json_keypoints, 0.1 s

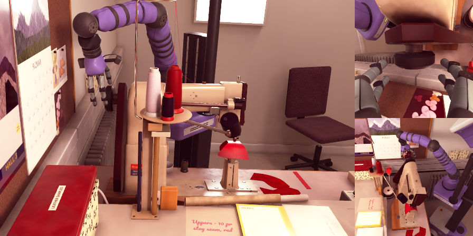R 517 123 1139, -33 -13 -94, 67 67 -33, 106, tips 18 -61 147, 18 61 147, -18 60 147, -18 -61 146. Camera 1262 1133 1515, -70 -62 -35, -67 74 5
{"arm": {"points": [556.0, 138.9, 1251.4, 474.3, 81.1, 1159.9, 558.8, 165.0, 1118.4], "thumb": [18.5, -61.0, 146.8], "index": [18.4, 61.1, 146.7], "middle": [-18.4, 60.5, 146.6], "ring": [-18.4, -61.1, 146.4]}}

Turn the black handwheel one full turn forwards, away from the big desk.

{"arm": {"points": [558.5, 144.6, 1232.4, 472.0, 81.6, 1149.2, 553.7, 162.7, 1098.2], "thumb": [18.5, -61.1, 146.8], "index": [18.4, 61.4, 146.5], "middle": [-18.4, 60.8, 146.5], "ring": [-18.4, -61.4, 146.2]}}
